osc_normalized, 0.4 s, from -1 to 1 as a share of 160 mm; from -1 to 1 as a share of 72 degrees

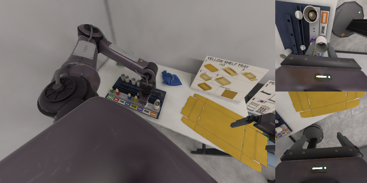R 452 -240 1140, 0 0 -100, 0 -100 0, 110. L 351 215 950, 0 0 -100, -93 -36 0, 41. Base. Head 44 57. Camera 106 48 1540, 39 38 -84, 69 -72 0

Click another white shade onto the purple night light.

[-0.001, 0.001, 0.001, 0.000, 0.000, 0.000, -1.00, 0.125, 0.206, 0.148, 0.000, 0.000, 0.000, 0.43, 0.000, 0.000, 0.000, 0.000, 0.000]
